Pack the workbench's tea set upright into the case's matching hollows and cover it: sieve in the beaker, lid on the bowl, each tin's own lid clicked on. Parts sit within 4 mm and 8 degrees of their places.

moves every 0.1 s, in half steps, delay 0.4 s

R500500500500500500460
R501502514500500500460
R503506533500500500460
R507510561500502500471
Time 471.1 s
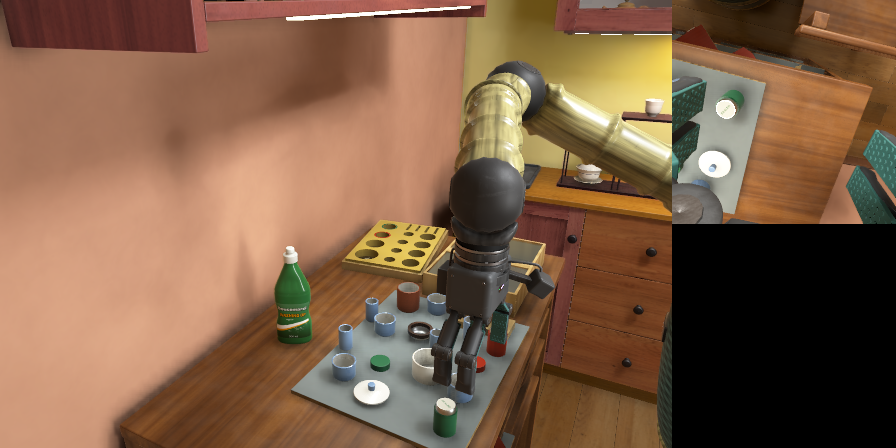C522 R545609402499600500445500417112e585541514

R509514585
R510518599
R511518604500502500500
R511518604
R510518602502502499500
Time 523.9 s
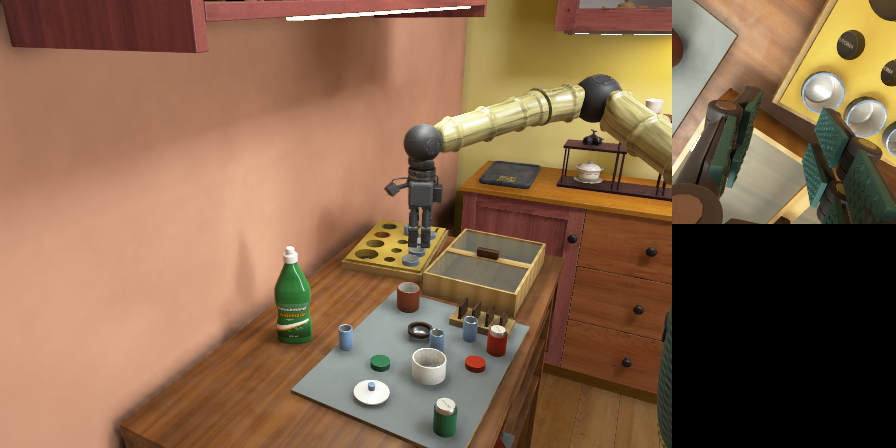C522 R550632554500600501519499598044e663558594

R498502394
R498500394497502500500
R498500394
R498500397500502500500e440486463
R499502396500502500500
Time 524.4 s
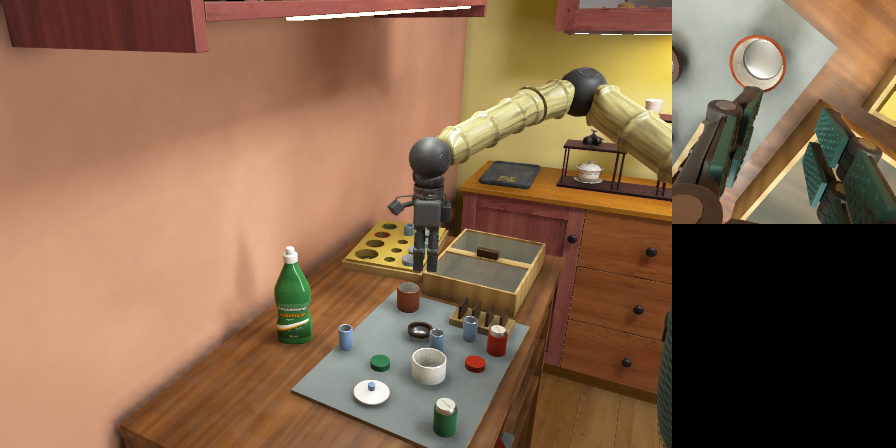C522 R550632524500600501521499598044e650553588

R498502397
R497500400
R498510414497502500500
R500526439
R499534467
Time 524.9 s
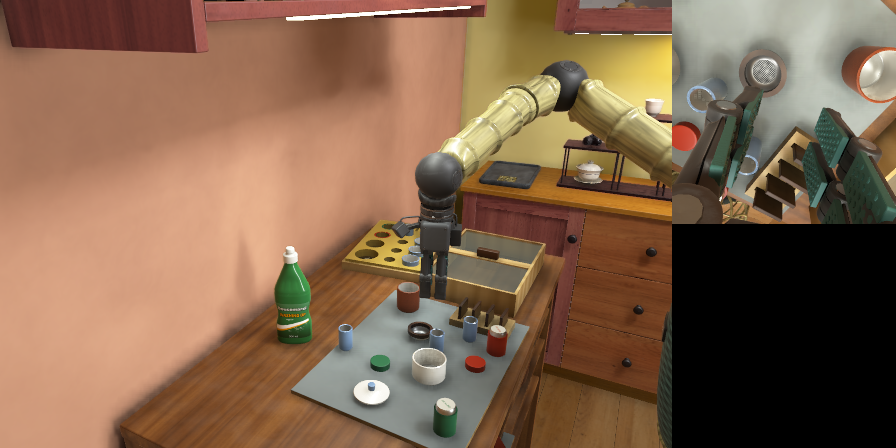C522 R549633495500600501523499597044e634548578

R500534487500500500500
R500526497
R500512500
hold
hold
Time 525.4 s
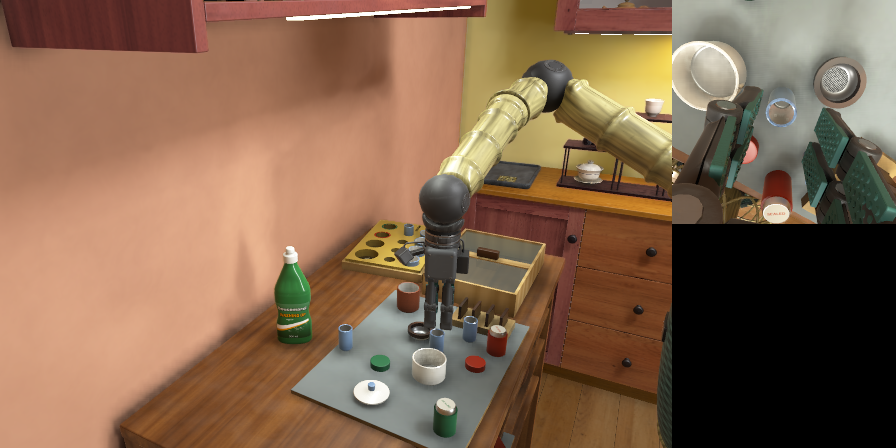C522 R549638478500600500523500597044e621546568

R499506498e497510502
R498512497
R496522498
R499526498
R500526500
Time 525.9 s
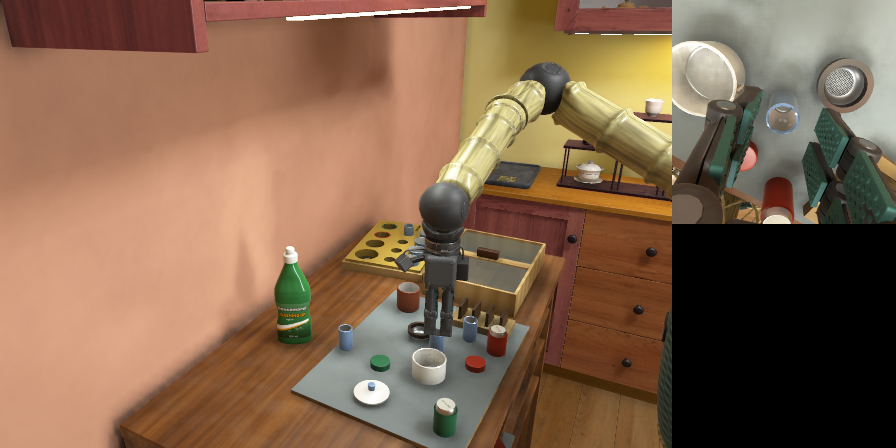C522 R549641478500600500523500597044e620548568

R500522500
hold
hold
R500500500500500500476
hold
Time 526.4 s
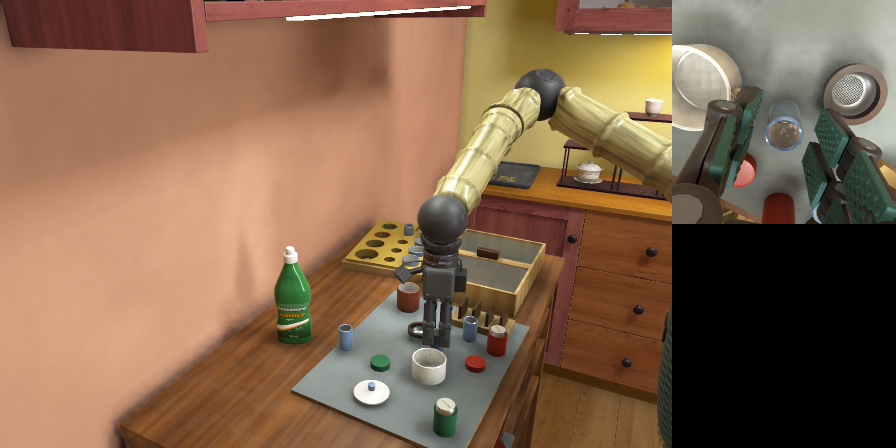C522 R548647478500600500523500597044e617551568

R500500500
hold
hold
R500500500500500500494
hold
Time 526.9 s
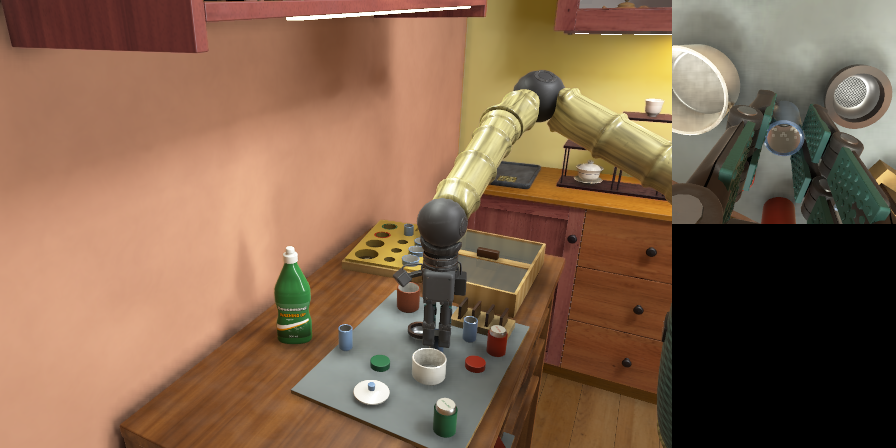C522 R548648478500600500523500597025e617552568

hold
R500478500
R500456500
R501442507
R499440521
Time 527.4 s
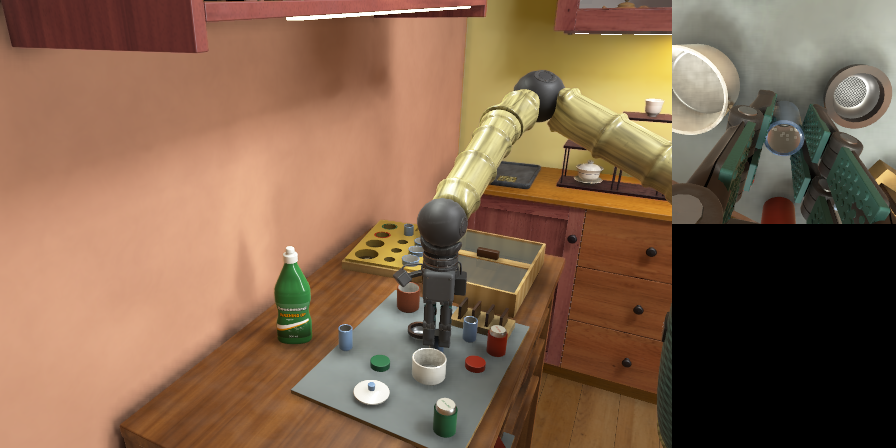C522 R548648478500600500523500597024e617552568

R497454551e542492528
R498472578e554506542
R499484595500500500500e560510547
R497484602e562510546
R498486604e561512541
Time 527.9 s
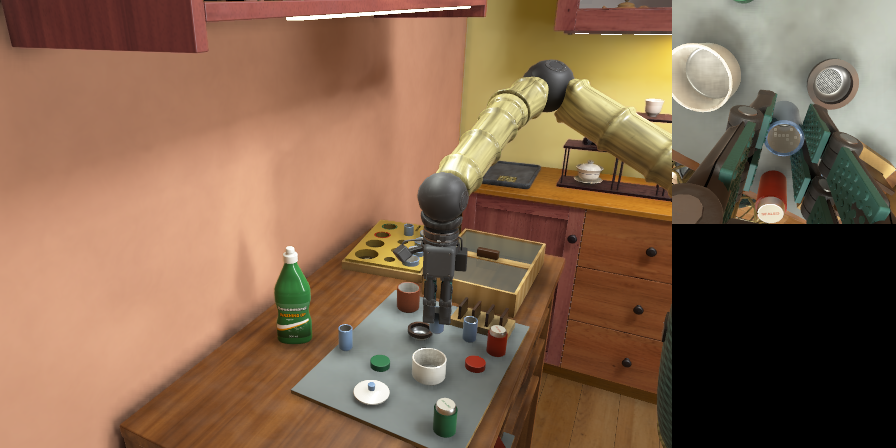C522 R548637480500600500523500597024e622546569

R499488605e558514538
R498492604
R496496605
R496500605
R498500607
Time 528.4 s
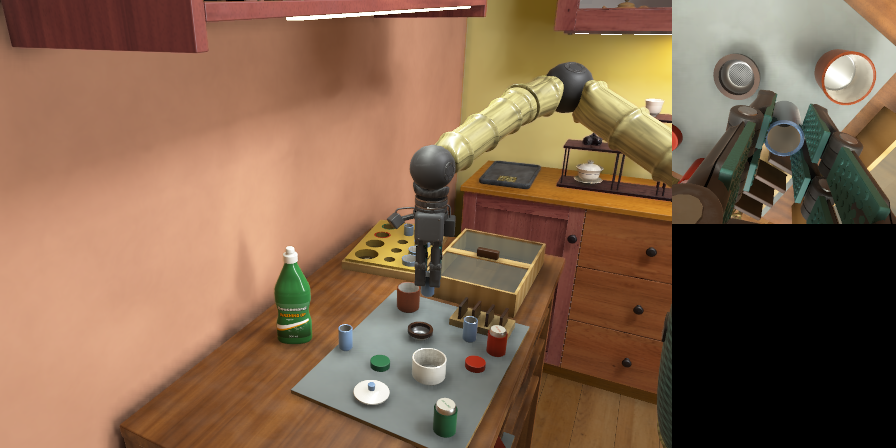C522 R548631509500600499523501597024e638549581

R498500604
R498500604
R496502605e536524520
R496504605
R496504605
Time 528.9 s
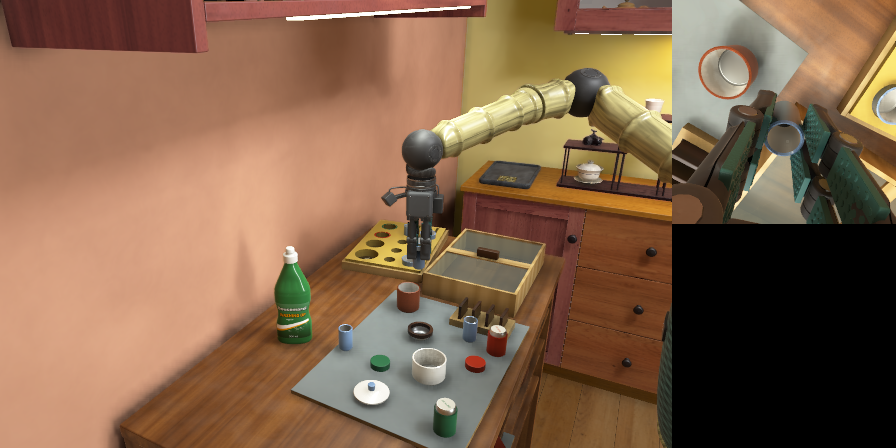C522 R547630538500600499523501597024e652554589

R497502602
R496502605501500502500
R496504605
R498506601
R498508591
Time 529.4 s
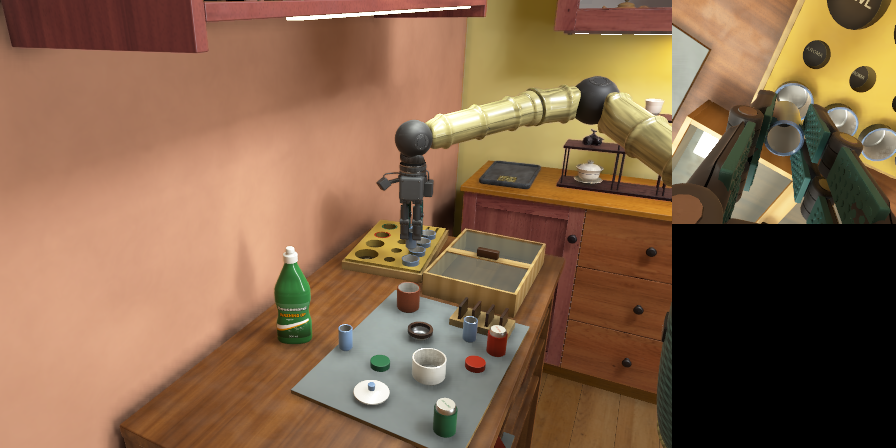C522 R547631568500600499523500597024e662559594

R498520568
R496532544
R498536520
R500532503e499522506
R500520497e501516504
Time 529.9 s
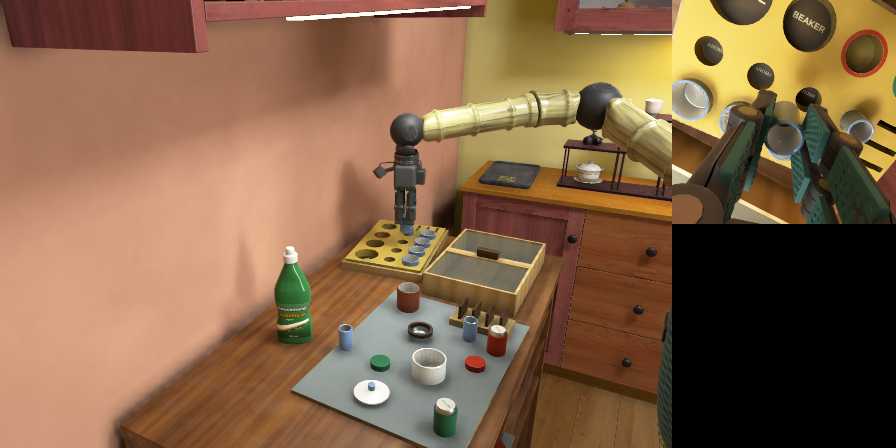C522 R546633595500600499523501597024e665563597

hold
hold
hold
hold
R498504501
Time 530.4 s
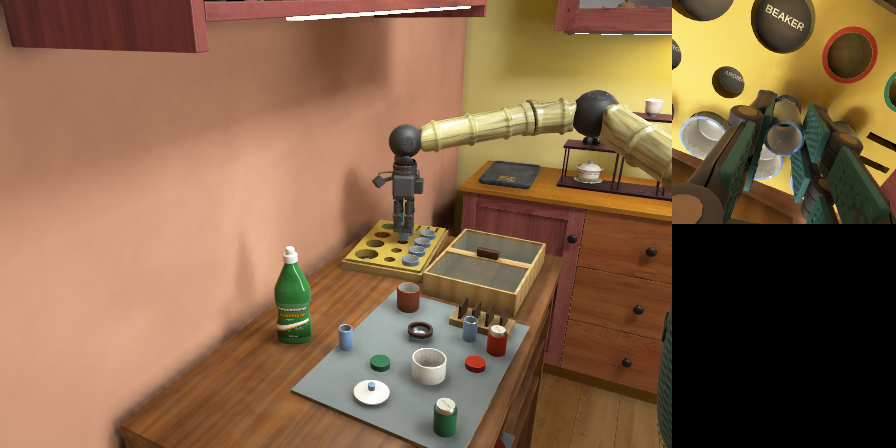C522 R546641599500600500523500597024e665568598

R500508503
R500518503
R500528500
R499528498
R499520498
R502510499
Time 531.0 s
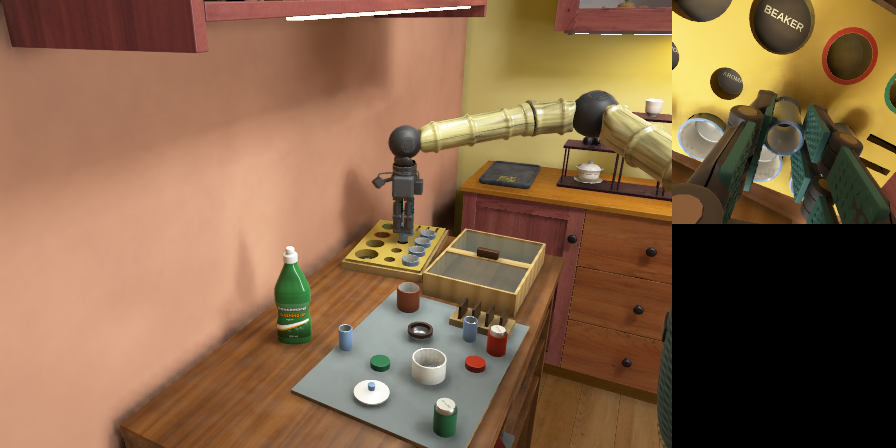C522 R546642600500600500523500597024e665569598

hold
hold
R499500498
R499500498500500500511
hold
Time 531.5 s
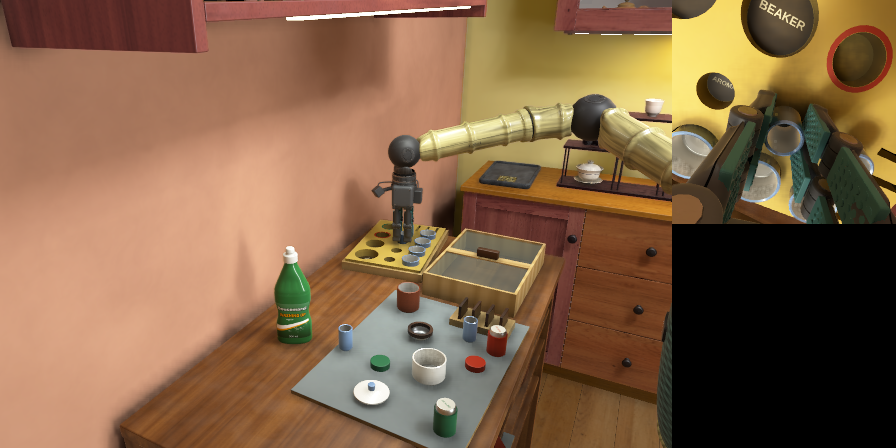C522 R546648600500600500523500597024e664571598

hold
hold
R500496500
R500480500
R499460498500500500505
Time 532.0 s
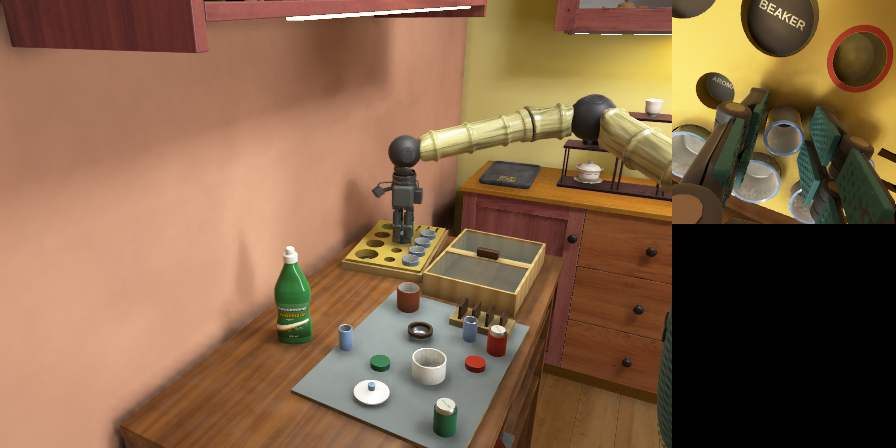C522 R546648600500600500523500597035e664571598

R500440497
R501432494
R504440482
R505456465500502500500
R511478437500504500500
R516492411500506500500
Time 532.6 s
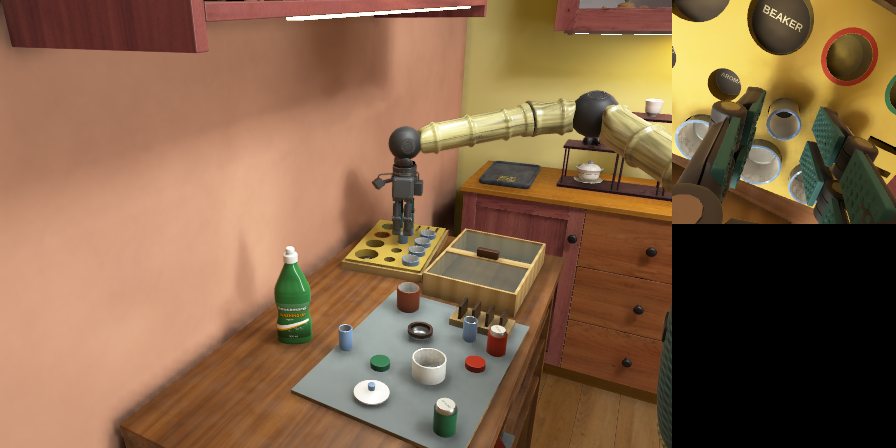C522 R546640600500600500523500597040e665568598

R519498398500508497500
R519498395499508498500e500490497
R519500393499510498500e498492497
R521502394499510498500
R521502394500510500500
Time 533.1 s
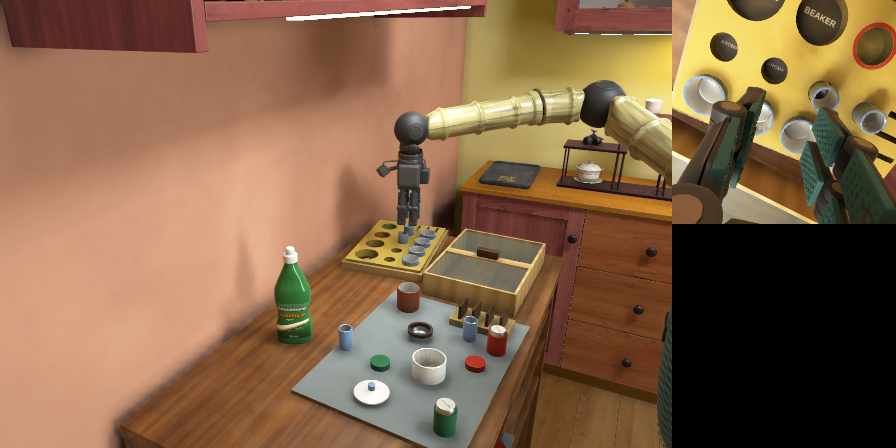C522 R548631586499600500526500597040e668562597

R519502393500512500500
R519500395499512498500
R521502394497512500500
R521502394497512500500e472486487
R521500394499512498500e466482483
